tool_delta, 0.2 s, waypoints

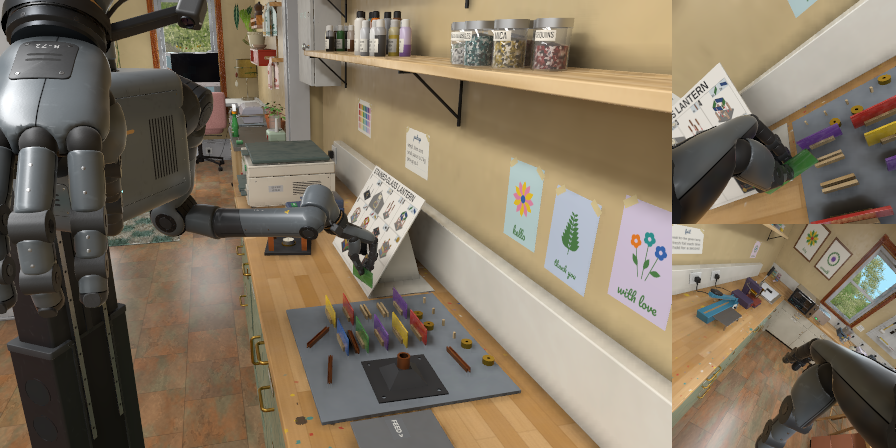R -161 130 333, -1 100 0, 19 1 -98, 96, tips 17 -13 122, 29 106 123, 6 107 125, -18 107 121. L 69 550 1254, 8 100 2, -89 8 -46, 0, tips 16 -40 123, 24 -53 125, 6 -54 124, -13 -42 57. Base. Camera 660, 0 32 95, 100 0 0

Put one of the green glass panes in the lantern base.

R500499500t500500500 L442478479501498472500t503478490i499514494m500509495r500501500 B500500500
